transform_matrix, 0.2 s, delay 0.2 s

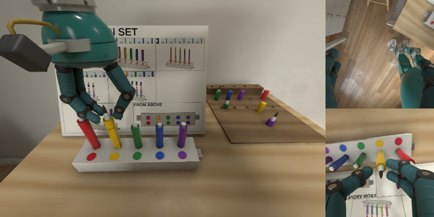R 391 -11 138, -1 -1 -100, 45 89 -1, 21, tips 0 -20 145, 12 18 147, -12 18 147. L 313 358 418, 0 -1 -100, 1 -100 1, 126, tips 0 75 145, 12 -74 147, -12 -74 147. Base. Head -24 37. Camera 188 -35 277, 73 -33 -60, -41 -91 0
right matrix: -0.893 0.450 -0.006 0.391 0.450 0.893 -0.005 -0.011 0.003 -0.007 -1.000 0.138; gripper: 0.021; thumb: 0.000 -0.020 0.145; index: 0.012 0.018 0.147; middle: -0.012 0.018 0.147
left matrix: 1.000 0.005 0.001 0.313 0.005 -1.000 -0.006 0.358 0.001 0.006 -1.000 0.418; gripper: 0.126; thumb: 0.000 0.075 0.145; index: 0.012 -0.074 0.147; middle: -0.012 -0.074 0.147
base: 0.000 0.000 0.000
head: -0.420 0.640

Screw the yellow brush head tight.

right matrix: -0.912 -0.410 -0.008 0.392 -0.410 0.912 -0.003 -0.011 0.008 0.000 -1.000 0.138; thumb: 0.000 -0.019 0.145
